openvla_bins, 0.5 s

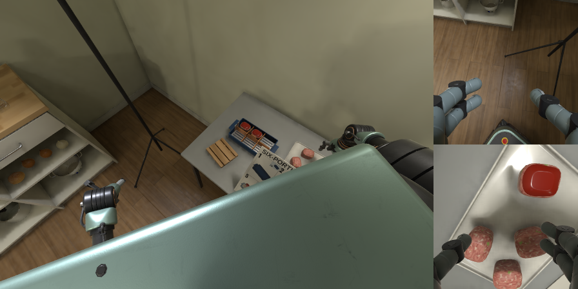R 540 68 852, 0 47 88, 2 88 -47, 86, tips 0 -52 145, 12 51 147, -12 51 147. L -428 195 697, -41 15 90, 57 -73 38, 59, tips 0 39 145, 12 -37 147, -12 -38 147. Base. Camera 877, 0 -46 -89

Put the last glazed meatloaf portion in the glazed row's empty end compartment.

156 149 119 127 137 146 174 128 128 128 128 128 128 128 128 128 128 128 128 128 128 128 120 128 128 128 128 128 128 128 128 128 128 128 128
